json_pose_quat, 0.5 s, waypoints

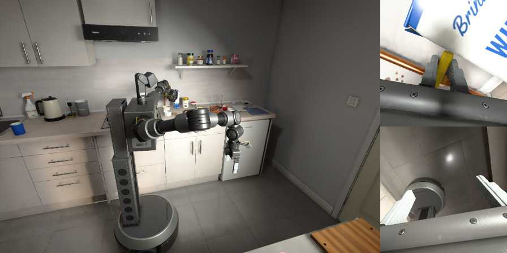R 566 -383 998, 0 0 -100, 0 -100 0, 110. L 263 1026 1078, -13 99 -1, 29 2 -96, 20. Base. Camera 203 -1219 1618, 13 91 -40, 99 -14 1
{"right": {"position": [0.566, -0.383, 0.998], "rotation": [0.002, 1.000, 0.000, -0.002], "gripper": 0.110}, "left": {"position": [0.263, 1.026, 1.078], "rotation": [0.700, -0.696, -0.151, -0.056], "gripper": 0.020}, "base": [0.000, 0.000, 0.000]}

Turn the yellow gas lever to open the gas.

{"right": {"position": [0.565, -0.386, 0.998], "rotation": [0.000, 1.000, 0.000, 0.000]}, "left": {"position": [0.246, 1.024, 1.113], "rotation": [0.670, -0.631, -0.318, -0.230], "gripper": 0.000}}
